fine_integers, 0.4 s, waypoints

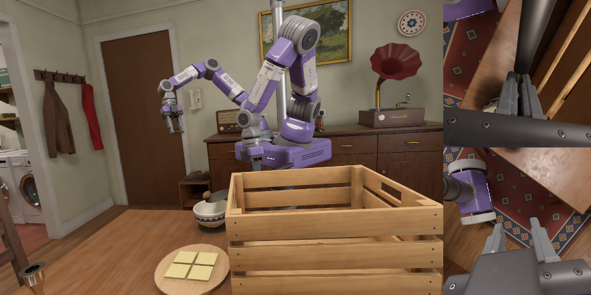R 440 -234 333, 0 37 -93, 100 0 0, 40. L 320 193 152, 2 12 -99, 42 90 12, 8. Camera 826 800 418, -51 -84 -17, -84 53 -9
44007,-23385,33316,-20169,-20096,-3871,4029,32019,19285,15193,-6775,-30515,-1918,825

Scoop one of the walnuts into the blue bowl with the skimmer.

43990,-23400,33313,-20163,-20093,-3873,4029,32647,18832,15513,-6614,-28546,-3112,0
